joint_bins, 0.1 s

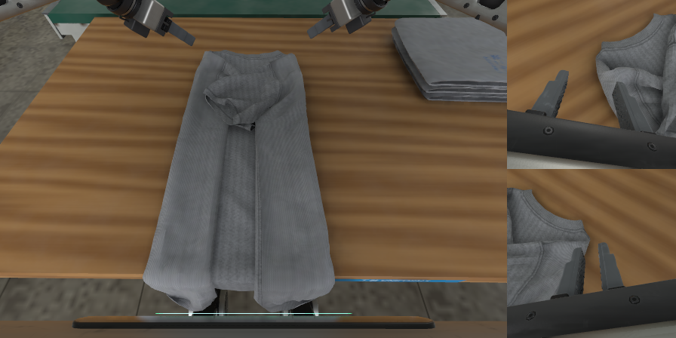R joints 85 31 -87 57 -77 48 -25, 682 -146 88, 48 48 -73, 70 -71 0, 18. L joints 87 35 -92 60 108 -46 -27, 672 168 84, 48 -48 -74, -71 -71 0, 56. Torso joints 319. Base. Head 0 57. Camera 110 0 379, 54 0 -84, 0 -100 0

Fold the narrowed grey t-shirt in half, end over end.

128 127 128 126 129 129 127 43 128 126 128 127 128 128 128 130 128 128 128 128 128 128
